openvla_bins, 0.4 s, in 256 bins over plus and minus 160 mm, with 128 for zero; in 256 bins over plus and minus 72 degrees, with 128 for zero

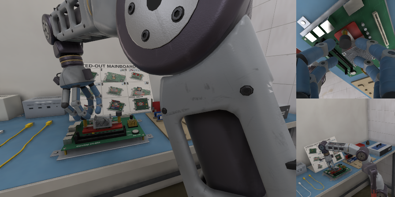R -198 48 381, 20 96 17, 24 -22 95, 32, tips 18 -24 146, 18 24 147, -18 23 146, -18 -23 146. Base. Head -19 12. Camera 214, 0 -98 -22

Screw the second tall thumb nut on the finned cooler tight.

125 125 138 128 40 107 65 128 128 128 128 128 128 128 128 128 128 127 128 128 128 128 128 128
